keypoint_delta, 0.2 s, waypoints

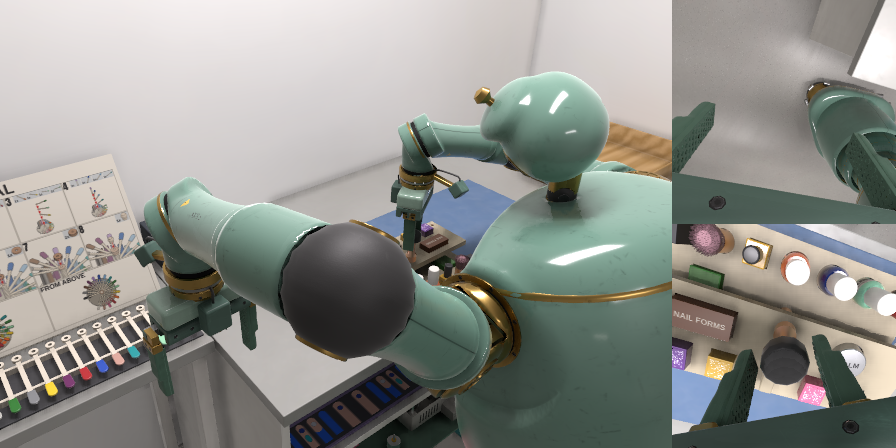R 151 614 969, -1 100 1, -35 1 -94, 47. L -161 528 541, 0 100 0, 75 0 66, 110. Base. Camera 745, 0 52 86, 100 0 0

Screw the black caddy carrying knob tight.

R501499500485501463513500538 L500500499500501501500501501 B500500500
